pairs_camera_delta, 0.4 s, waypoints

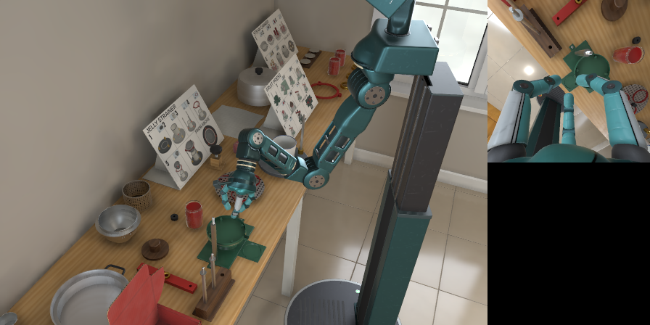R -29 152 1565, -22 80 56, 3 -56 83, 30, tips 0 -23 153, 20 12 153, -20 12 152. Base. Camera 2144, 0 -79 -61

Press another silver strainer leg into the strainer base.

position x=-66 y=+93 z=-110 rotation rx=+5.2 ry=-10.6 rz=-23.0 grip=-1 index index_x=+0 index_y=+0 index_z=+0 middle middle_x=+0 middle_y=+0 middle_z=+0 | base forward=+0 left=+0 turn_left=+0.0
